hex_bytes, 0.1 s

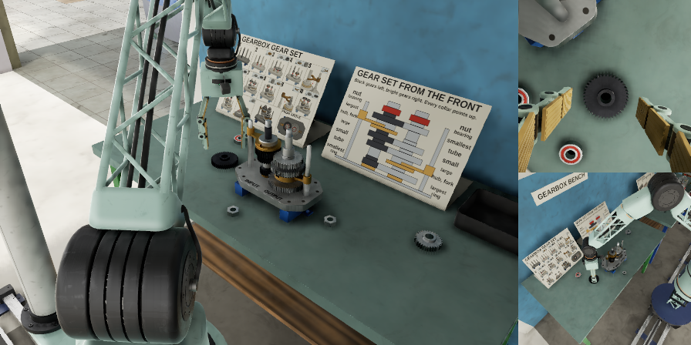R -105 717 1261, 0 100 -2, -100 0 -6, 101. Camera 798, 0 55 83, 100 0 0

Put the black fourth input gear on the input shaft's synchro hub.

7F87FE84D8137FB7CC6C7
